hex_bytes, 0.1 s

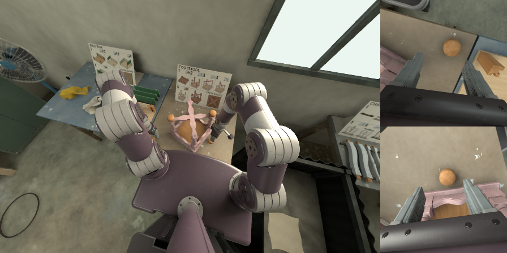R 174 805 336, 1 100 -2, -60 -1 -80, 70. L -264 810 343, 1 100 -1, -98 1 20, 73. Base. Camera 1681, 0 89 45, 100 0 0

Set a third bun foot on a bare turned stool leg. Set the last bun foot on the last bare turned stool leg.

7BE81B8A77F47F16D84007F785188980080568D3A6800800800
